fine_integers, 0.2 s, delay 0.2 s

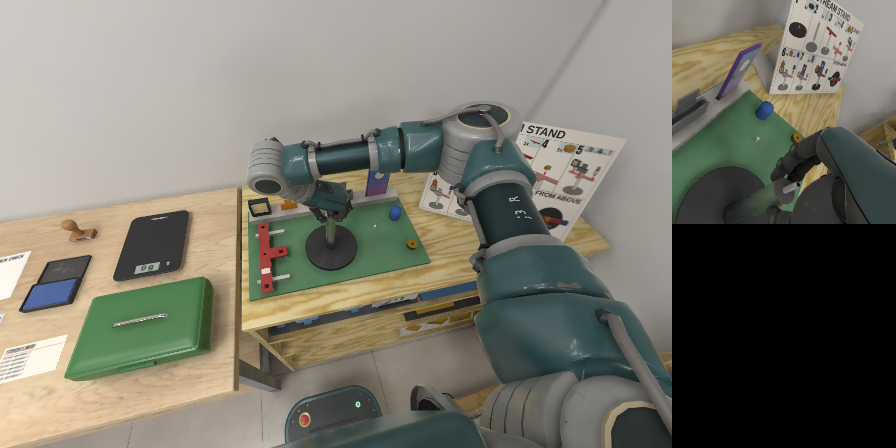R 498 -90 158, 1 -3 -100, 9 -100 3, 20, tips 15 28 124, 24 64 126, 6 62 125, -10 43 56, -22 42 50. Base. Head -13 53. Camera 126 -19 633, 58 -13 -80, -22 -97 0
49790,-9029,15831,31102,1476,143,2016,1466,2800,12403,2388,6409,12608,573,6223,12504,-1005,4317,5571,-2195,4206,5044,0,0,0,-2261,9261

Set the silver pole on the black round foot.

49778,-9024,15770,31110,1494,134,3469,1462,2160,12403,2323,7237,12506,575,7148,12499,-1005,4217,5771,-2095,3906,5344,4,-6,0,-2250,9262
